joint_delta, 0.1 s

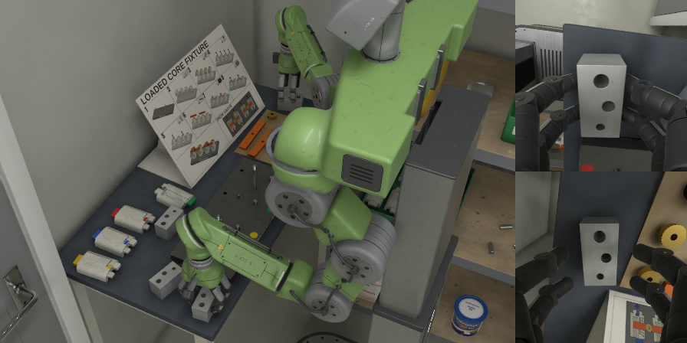R joints 44 24 27 53 133 131 -18, 462 -562 61, 0 1 -100, -28 96 1, 61, tips 18 -39 146, 18 38 147, -18 38 147, -18 -38 147. L joints 4 -45 50 103 53 -139 -125, 312 214 32, 0 0 -100, 99 10 0, 33, tips 18 24 146, 18 -25 146, -18 -25 146, -18 25 146. Torso joints 786. Base. Camera -235 961 1355, 34 -63 -70, -89 -46 -2

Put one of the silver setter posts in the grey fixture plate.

R500501499500501499501501t500500500i500500500m500500500r500500500 L464470587463530459662485t500475490i500534485m500534485r500465484 B500500500
